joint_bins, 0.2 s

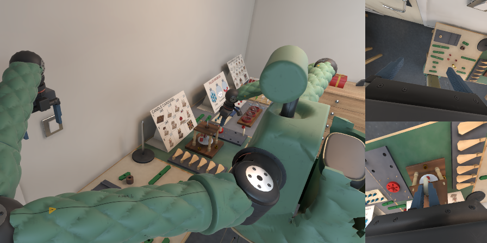R joints 46 105 -70 128 -102 56 29, 469 -610 220, 17 0 -98, -1 100 0, 12. L joints 110 58 -92 102 104 -103 45, 742 362 575, 0 0 -100, 0 -100 0, 110. Torso joints 771. Base. Camera -8 764 1051, 42 -75 -50, -85 -52 6

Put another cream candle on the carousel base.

125 124 125 125 123 125 130 1 128 128 128 128 128 128 128 255 128 128 128 128
